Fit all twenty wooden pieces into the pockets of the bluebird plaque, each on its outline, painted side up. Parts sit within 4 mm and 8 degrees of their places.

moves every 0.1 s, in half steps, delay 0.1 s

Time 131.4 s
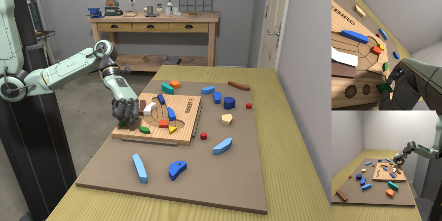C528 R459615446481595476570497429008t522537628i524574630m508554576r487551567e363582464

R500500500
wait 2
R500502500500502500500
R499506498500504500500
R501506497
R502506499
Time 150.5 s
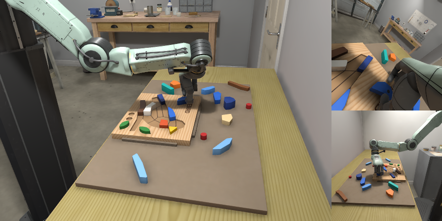C528 R517614490500600504487496599022t522528629i522585631m508553589r487549580e441558463

Rt500504500i500496500
Rt500505500i501495500
Ri501495500
Ri501495500
Ri500495500
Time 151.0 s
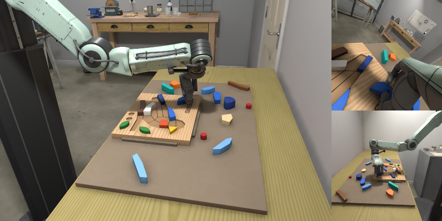C528 R517614490500600504487496599014t522532629i523579631m508553589r487549580e441558463

Rt500502500i500495500
Rt500503500i500495500
Rt500500499i500498499
Rt501502498i501497498m500500498r500500497
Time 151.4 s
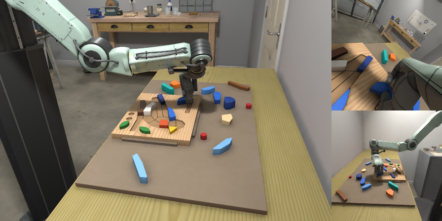C528 R517614491500600504487496599012t522533629i523576631m508553589r487549580e441558463

Rm500500496r500500496
Rt501505498i501495498
Rt500505498m500500496r500500497
Ri501493498m500500496r500500497
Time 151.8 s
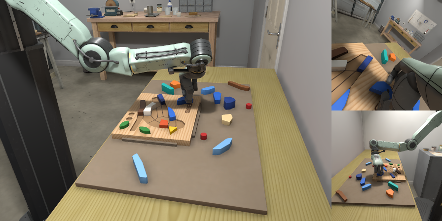C528 R517614490500600504487496599012t523534629i524577631m508553585r487549576e441558463

Rt500505498m500500496r500500497
Rm500500496r500501497
R500496500m500500496r500501497
R500488500
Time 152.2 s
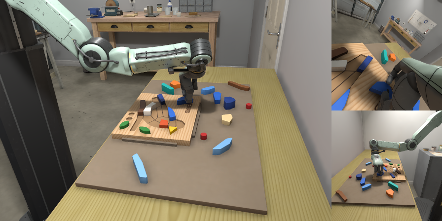C528 R517614490500600504487496599012t523534629i524576631m508553580r487549572e441558463

R500480500i501493497m500500497r500501497
R499474498500502500500
R498476494500508500500m500501498r500501497
R496488489501514502500
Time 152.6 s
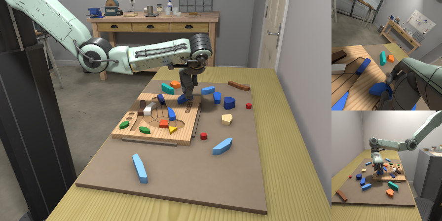C528 R517609490500600504489496599012t523534629i524576631m508553577r486550569e440558462

R496498482501520502500
R495500477500526500500
R493500473500532500500
R492500469500536500500
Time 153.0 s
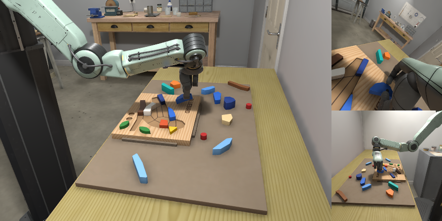C528 R516609485500600504509496600012t523534629i524576631m508554576r486551567e433563460

R494500468500538500500
R494500468500536500500
R494500468499536498500
R493502471499538498500
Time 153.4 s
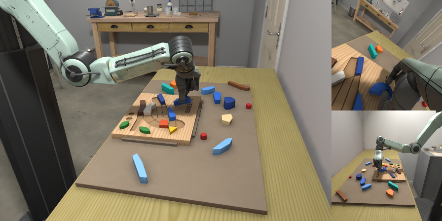C528 R515608478501600504537496593012t523534629i524576631m508554576r486551567e424569458

R492502469500538500500
R492500469500536500500
R492500469500536500500
R494500468500538500500
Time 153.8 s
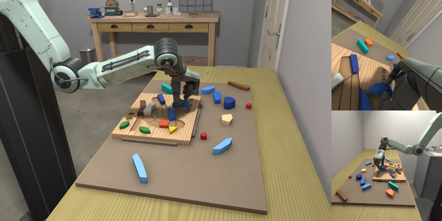C528 R513609471502600504562496578012t523534629i524576631m508554576r486551567e415574458

R494500468498538501500
R493500471498536501500
R493500471500536500500
R494500468500538500500
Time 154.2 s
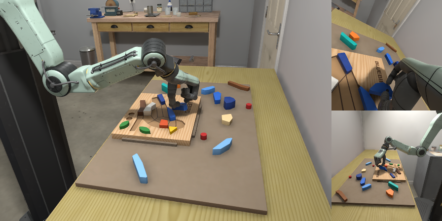C528 R512609464503600503582496557012t523534629i524576631m508554576r486551567e407577458

R494500468497538499500
R494500468497536499500
R492502469500536500500
R494500468500538500500
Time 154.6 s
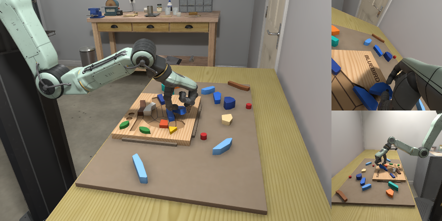C528 R510609457504600502595496531012t523534629i524576631m508554576r486551567e401579460

R493500471498538501500
R493500471498538501500
R493500471500536500500
R495500472499532498500
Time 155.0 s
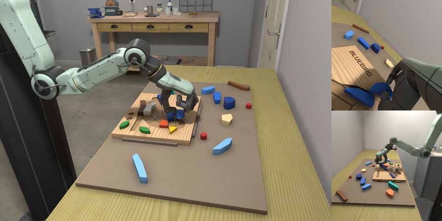C528 R509609450504600501600496502012t523534629i524576631m508554576r486551567e397580461

R496500476498528501500
R496502480498524501500
R498502486498518501500
R498502492500512500500
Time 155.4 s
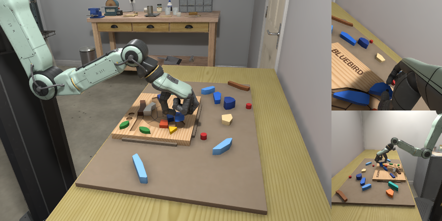C528 R508609445504600500599496483012t523534629i524576631m508554576r486551567e395580462

R499502496500506500500
R499504496
hold
R500502500
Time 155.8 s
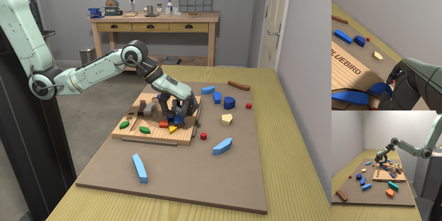C528 R508610445504600499598496481012t523534629i524576631m508554576r486551567e395580462

hold
R500500500500502500500
hold
hold
R499500498506500498500
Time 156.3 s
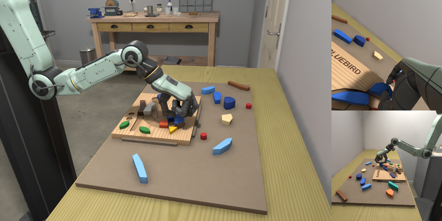C528 R508610445504600499598496480012t523534629i524576631m508554576r486551567e395580462

R499502496520502498500t499505497i501492496m500500499r500501500
R498504492530504496500
R499502490532506496500
R498504492525504498500
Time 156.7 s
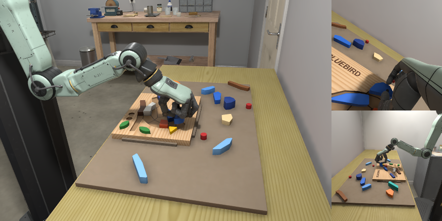C528 R508610444506599516597498477012t523534629i523576631m508554576r486552567e395580460

R499506498
R500510500502500499500
R501510502
R498510501
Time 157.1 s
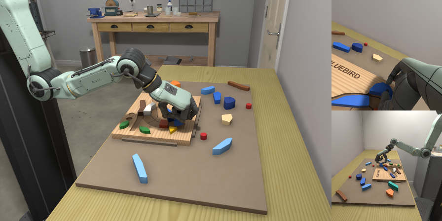C528 R508612444507597523597499476012t522534629i523576631m508554575r486552567e395580459

R500510500
R500510500
R500508500
R500508500500502500500
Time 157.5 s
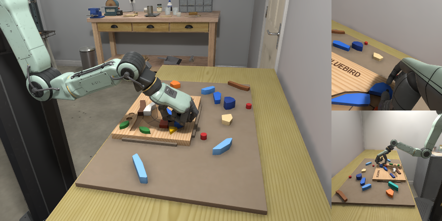C528 R508614444507597523597499476012t522534629i523576631m508554575r486552567e394580459

R504504499500506500500
hold
hold
R501500497
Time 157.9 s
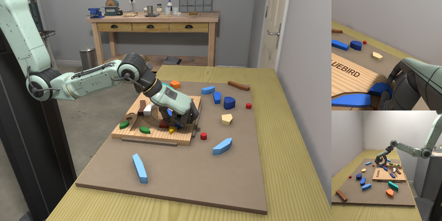C528 R508615444507597523596499474012t522534629i523576631m508554575r486552567e394580459

hold
hold
R500502500t500503499i501496498
R500504500t500499500i500499500
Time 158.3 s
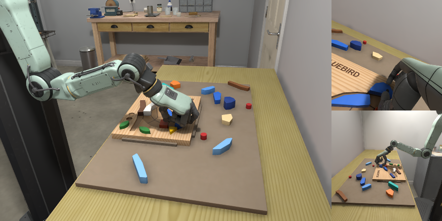C528 R508615444507597523596499474012t522534629i523576631m508554575r486552567e394580459

Ri500501500
Rt500499500
Rt500499500i500502500
R500500500t500496500i499506500m500499506r500498505
Rt500495500i499507499m500499507r500499506
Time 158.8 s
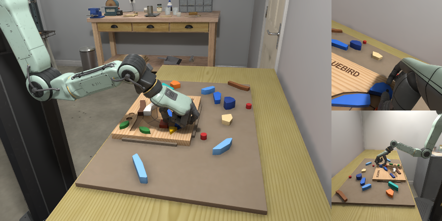C528 R508615444507597523596499474014t522532629i523578631m508554575r486552567e394580459

R500498500t500497499m500501509r500499506
R500492500m500500507r500499507
R500486500m500500506
R499480498m500499504r500499505
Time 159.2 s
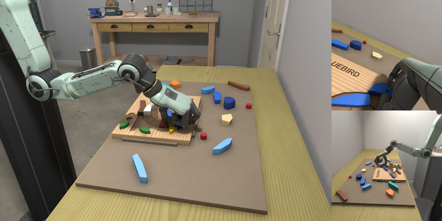C528 R508614444508597523596499474021t522528628i523584630m508553586r487549576e394580459

R493482492500504500500m500500503
R481492481502508499500
R467498469502514499500
R454500454502520499500
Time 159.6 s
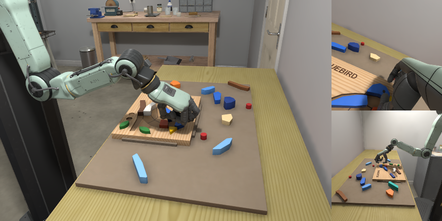C528 R506612441509597523595499469021t522528628i523584630m508553589r487549580e391581460

R443500441504524499500
R436500432504528499500
R433500429504530499500
R435502429503530497500
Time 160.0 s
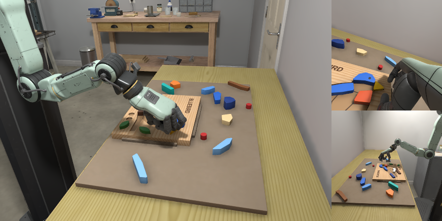C528 R493611427515596524587499451021t522528628i522584630m508553590r487549580e381582462

R435502429501530497500
R435502429502532499500
R436500426501534497500
R438502425501534497500
